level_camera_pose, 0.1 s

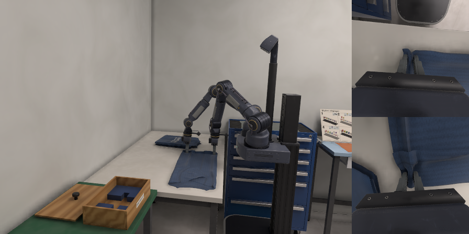R 100 596 1954, 0 100 0, -18 0 -98, 16. L 305 596 1915, 0 100 1, -19 1 -98, 16. Base. Camera 614, 0 17 99, 100 -2 0
R525649739500600500482500402016 L576649729500600501481501402016 B500500500

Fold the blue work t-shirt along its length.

R525650739500600500482500402008 L576650729500600500481500402008
